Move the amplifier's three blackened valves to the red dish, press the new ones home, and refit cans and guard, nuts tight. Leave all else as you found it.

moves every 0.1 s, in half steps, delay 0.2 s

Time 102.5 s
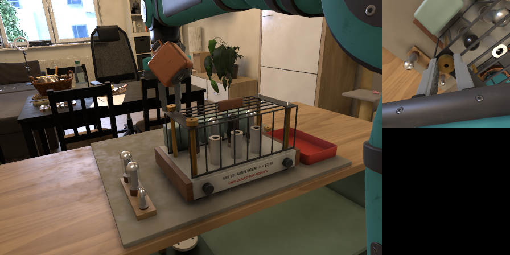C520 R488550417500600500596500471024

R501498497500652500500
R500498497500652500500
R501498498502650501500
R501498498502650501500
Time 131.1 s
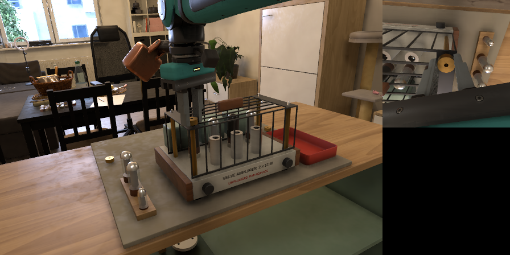C520 R501550390500600500441500419025

R501498497500360500500
R500498498500360500500
R500498496500360500500
R501498496500360500500
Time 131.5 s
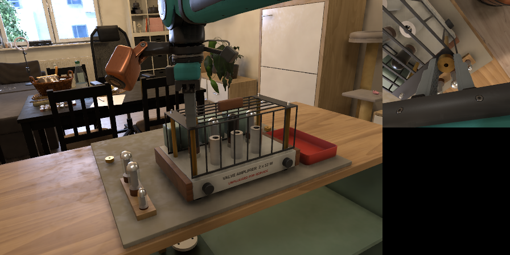C520 R501550390500600500514500401025

R501498498498360499500
R499498497498360499500
R500498497499360499500
R500498497500360500500
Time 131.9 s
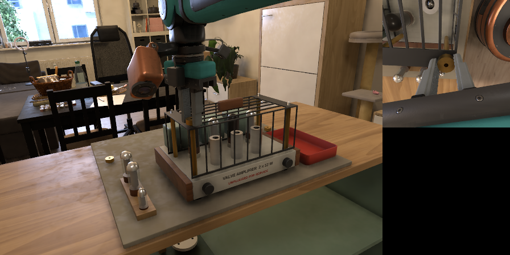C520 R501550390500600500580500439025

R501498497500366500500
R499498498500402500500
hold
hold
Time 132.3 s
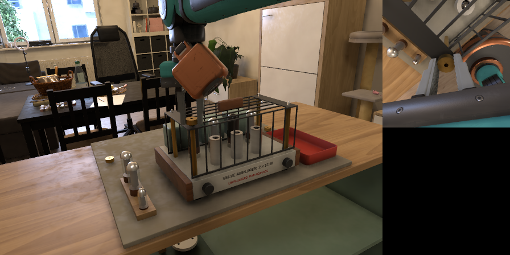C520 R501550390500600500600500507025

hold
hold
hold
R500498498500546500510
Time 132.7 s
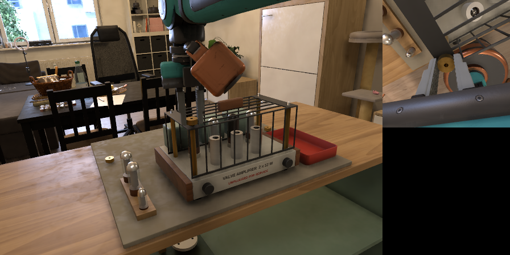C520 R501550390500600499599500517025

R500498498500592500509
R501498496500632500500
R502498496500646500500
R502498498500650500500
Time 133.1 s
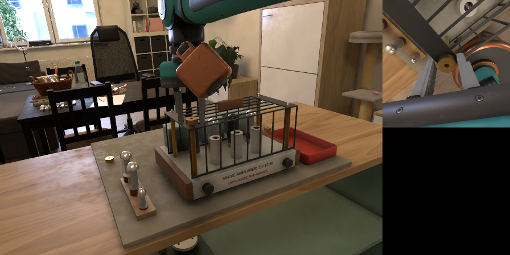C520 R501550390500600499598500480034

R501498497500652500500
R500496497500652500500
R500496497500652500500
R501496498502650501500
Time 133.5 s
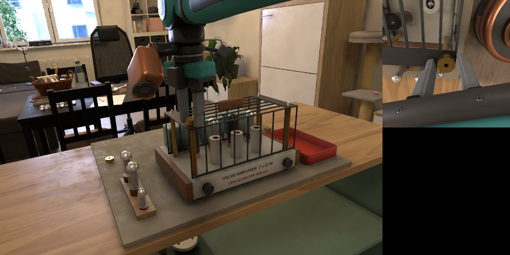C520 R501550390500600499551499414034

R501498498502650501500
R500498498502650500500
R500498498502652500500
R501498497502652499500
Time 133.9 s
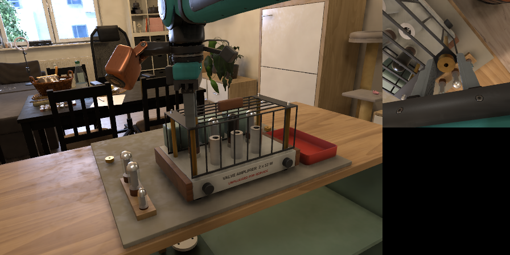C520 R501550390500600500470500405034

R501498497500652500500
R500498497500650500500
R500498497500650500500
R501498498501650498500
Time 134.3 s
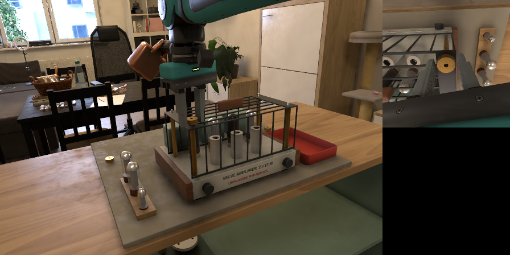C520 R501550390500600499409499459034

R500498498502652498500
R502496498502652498500
R500496498502650500500
R501496497500650500500
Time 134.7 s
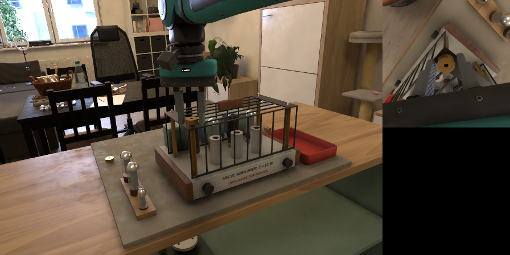C520 R501550390500600500408500540034

R500498497500650500500
R500498497499652499500
R499498497498652499500
R501498498500652500500
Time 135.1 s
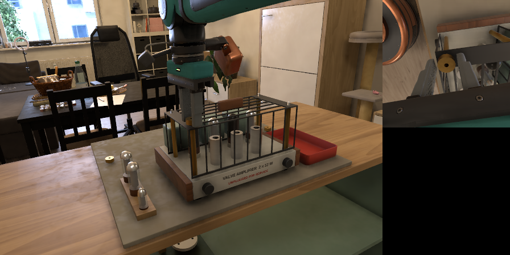C520 R501550389500600500468500595034

R500498498500642500500
R502498498500604500500
hold
hold
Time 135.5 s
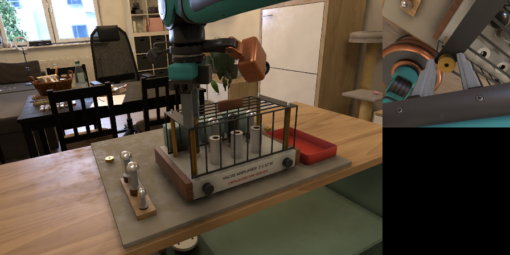C520 R501550389500600501544500590034

hold
R501498497500502500500
hold
hold
hold
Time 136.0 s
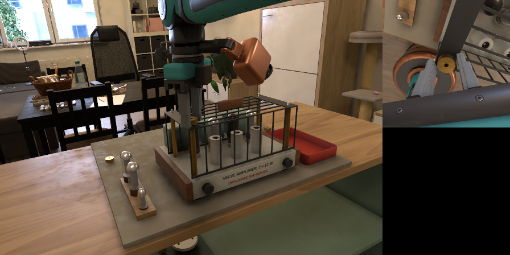C520 R501550390500600500552500585034

R501496497500454500478
R501496497500406500500
R501496497500368500500
R499496498500354500500
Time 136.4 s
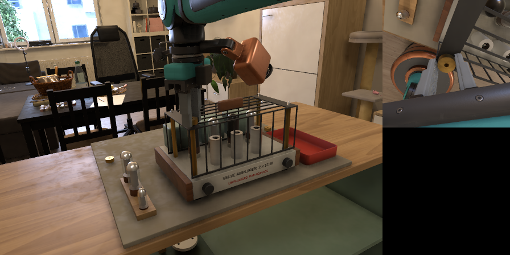C520 R501550390500600500536500593026

R500496498500350500500
R500496498500348500500
R499496498500348500500
R499496497500348500500
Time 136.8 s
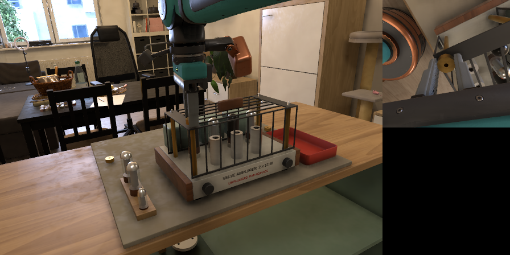C520 R501550390500600500457500590026

R500496497500350500500
R500496497500350500500
R501496497500350500500
R499498496500348500500
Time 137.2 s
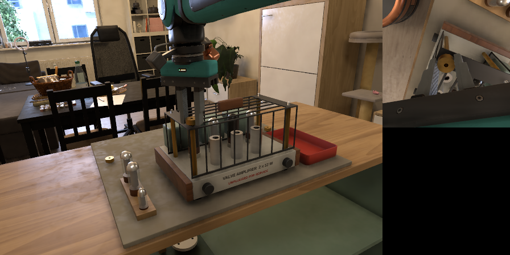C520 R501550390500600500404500529026

R500498496500348500500
R501496496500348500500
R499496496500350500500
R499496497500350500500
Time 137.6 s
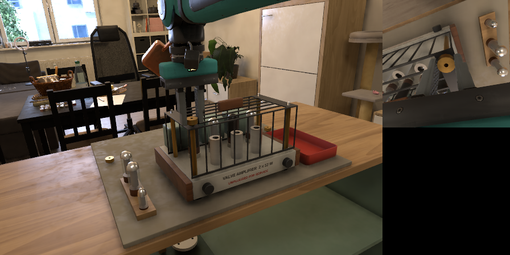C520 R501550390500600500415500448026

R500496497500350500500
R500498497500348500500
R501498497500348500500
R500496498500348500500
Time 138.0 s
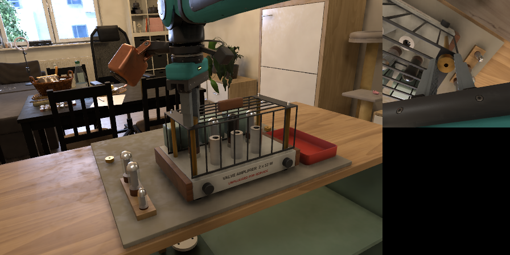C520 R501550390500600500481500402026

R500496496500350500500
R500496498500350500500
R499496497500350500500
R500498497500348500500
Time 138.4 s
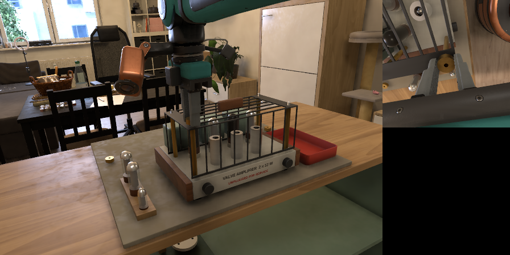C520 R501550390500600500560500420026

R500498497500348500500
R501496497500356500500
R499498498500396500500
R500498498500440500500
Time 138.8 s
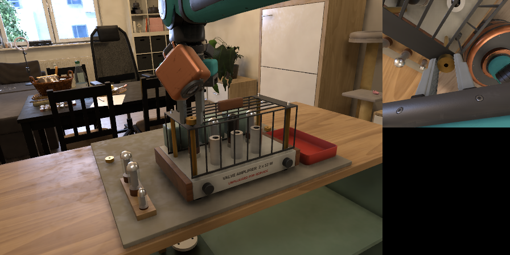C520 R501550390500600500600500491026

hold
hold
hold
hold
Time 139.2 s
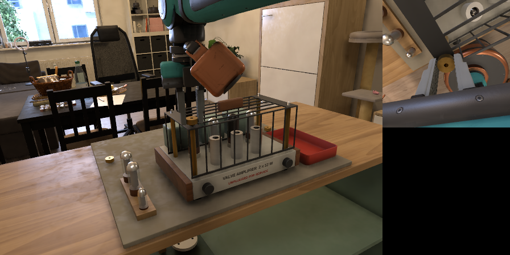C520 R501550390500600500599500517026

R500498498500546500510
R500498498500594500509
R500496498500632500500
R500496496500646500500
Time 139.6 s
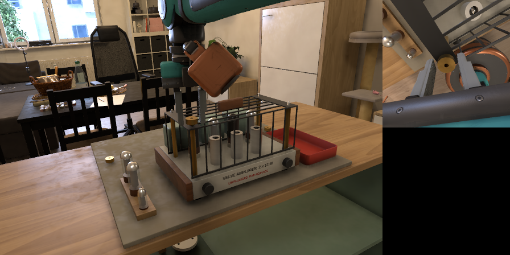C520 R501550390500600500600500498035

R502496498500650500500
R501498497500650500500
R500498497501652502500
R500498497501652501500
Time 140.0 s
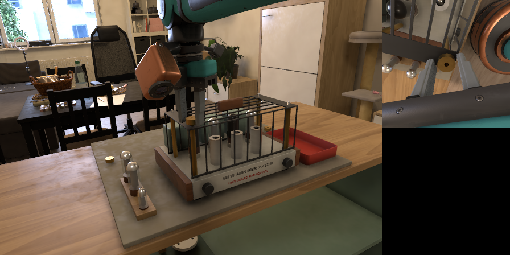C520 R501550390501600500567499426035

R502498497502652501500
R501498498500650500500
R502498498500650500500
R500498498502650500500
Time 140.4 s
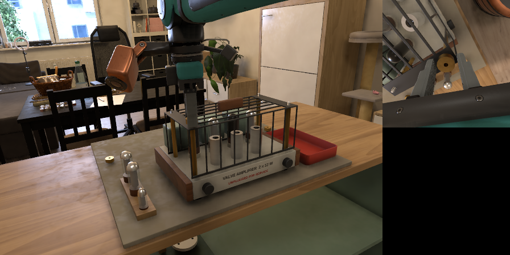C520 R501550389500600500490500400035

R501498497503652501500
R501498497503652501500
R500498497501652501500
R500496497500650500500
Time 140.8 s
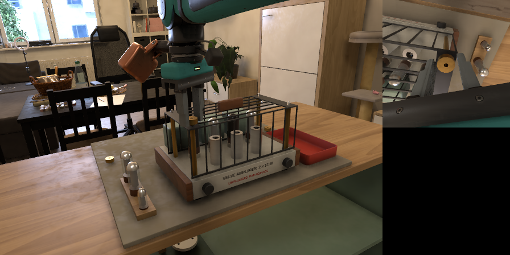C520 R501550390500600500420500441035

R501496498500650500500
R500496498500650498500
R500498498500650498500
R500498498500650498500
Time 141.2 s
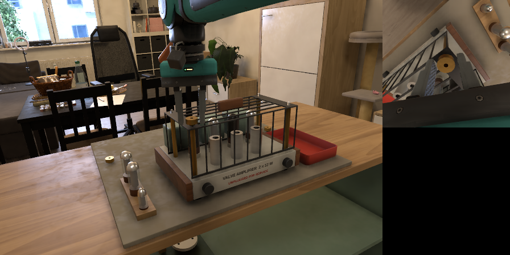C520 R501550390499600500402499520035

R501498497500652500500
R500498497502652499500
R501498496501652499500
R499498497499650497500
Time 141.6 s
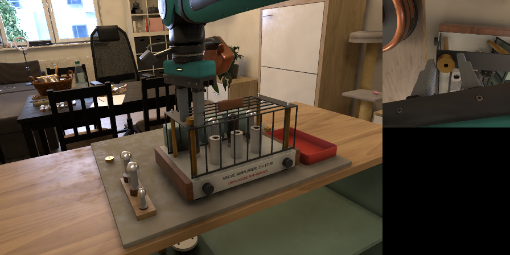C520 R501550390499600500449500586035

R501498498498650499500
R500498498498642500500
R502498498500604500500
R501498498500560500500
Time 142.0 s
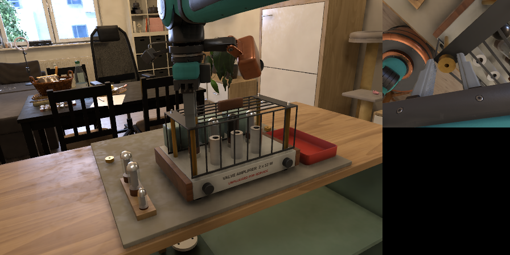C520 R501550389500600500529500596035

hold
hold
hold
hold
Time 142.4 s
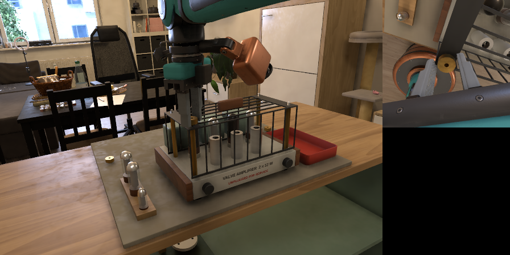C520 R501550389500600500553500585035

R501496497500454500478
R501496497500406500500
R501494497500368500500
R499494498500354500500
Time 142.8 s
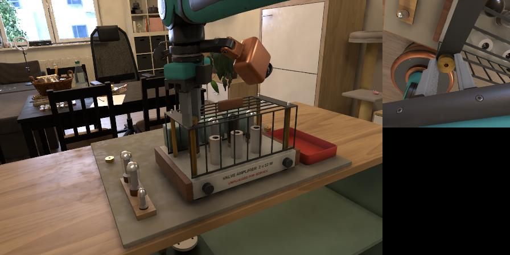C520 R501550390500600500536500593026

R500494498500350500500
R500494498500348500500
R500494498500348500500
R499494497500350500500
